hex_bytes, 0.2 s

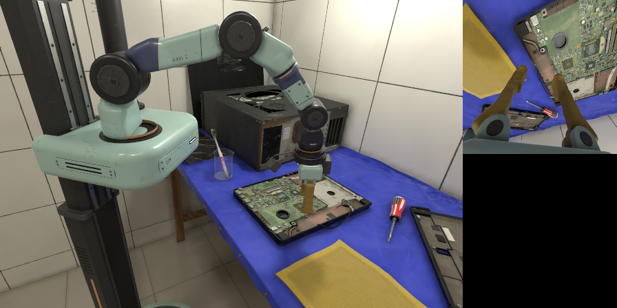R 189 365 508, 12 99 9, 17 -11 98, 46. Camera 1235, 1 44 90, 100 -1 0

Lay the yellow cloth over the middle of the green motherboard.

6786558C086968869E8A3
